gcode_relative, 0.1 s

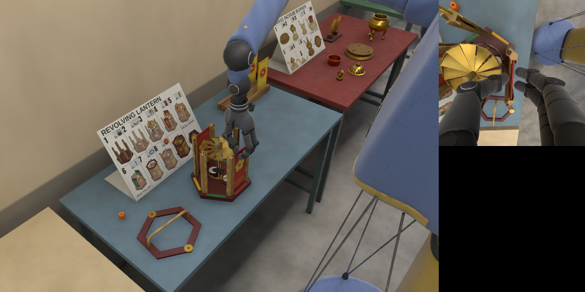R 566 87 208, -6 1 -100, -100 1 6, 11, tips 0 -17 176, 15 16 178, -15 16 178. Base. Camera -2 899 1078, 48 -59 -65, -78 -63 0

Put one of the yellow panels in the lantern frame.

G91 G1 X0.4 Y-0.2 Z8.9 A0.0 B0.0 C0.0 S11.2
M100 (thumb) 0.0 -0.8 1.0
